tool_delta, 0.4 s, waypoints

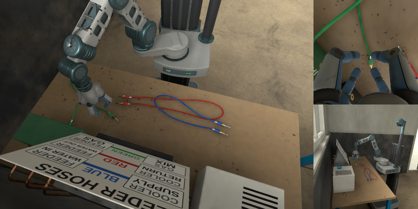R -301 741 392, 1 100 -2, 100 -1 1, 44, tips 0 -32 157, 31 0 157, 0 32 158, -32 0 157. Base. Camera 830, -4 88 47, 100 4 0

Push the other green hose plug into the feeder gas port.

R502521510501502478501t500500500i500500500m500500500r500500500
